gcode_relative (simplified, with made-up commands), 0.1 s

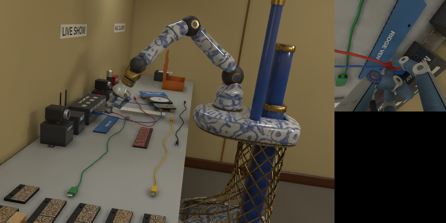R 611 254 69, 42 0 -91, 91 1 42, 20, tips 0 28 102, 11 5 147, -12 4 146. Base. Camera 254 1697 508, 7 -96 -27, -99 -10 12

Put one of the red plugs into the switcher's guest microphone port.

G91 G1 X2.8 Y5.5 Z-4.8 A0.0 B0.3 C0.8 S4.7
